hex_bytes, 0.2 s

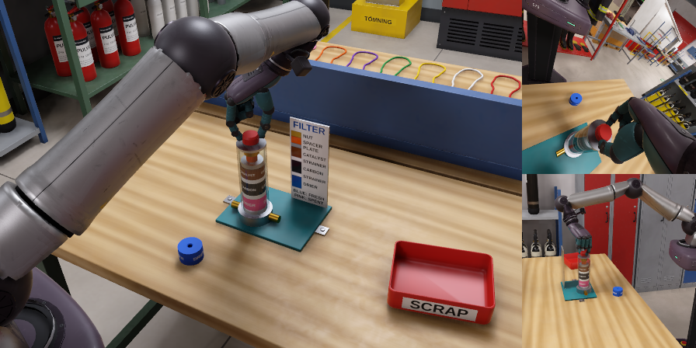R -48 553 900, 0 100 1, -99 0 -11, 14, tips 15 26 124, 16 65 125, 7 45 62, -10 43 56, -22 41 51. Base. Camera 762, -3 59 81, 100 5 0

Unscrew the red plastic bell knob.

8097FE8007F87F2811FEC7F179882A7EE86582B800800800800800800800800800800800800
